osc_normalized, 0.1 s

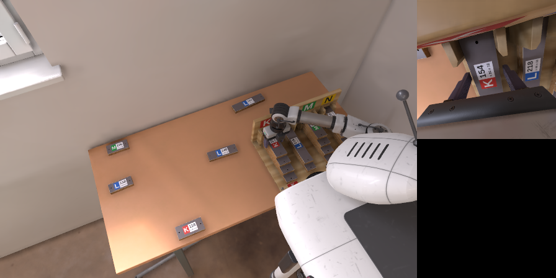R 627 -84 81, 0 0 -100, 0 -100 0, 70. Base. Camera 11 433 1322, 51 -17 -84, -38 -93 -5

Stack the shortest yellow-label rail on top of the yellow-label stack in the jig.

[0.001, 0.000, 0.056, 0.000, 0.000, 0.000, -0.28, 0.000, 0.000, 0.000]
